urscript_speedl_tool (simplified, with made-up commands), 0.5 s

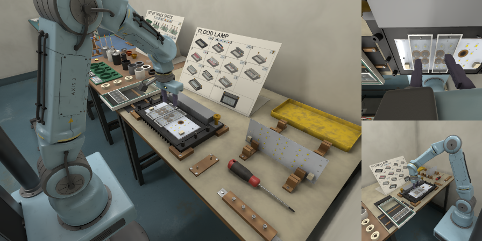R -72 415 682, 0 100 0, 77 0 -64, 43. Base. Camera 499, -2 61 79, 100 3 0

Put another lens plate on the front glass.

speedl(in_tool([0.022, 0.072, 0.025, 0.00, 0.00, 0.37]), a=5)
rq_move(103)
set_base([0.000, 0.000, 0.000])
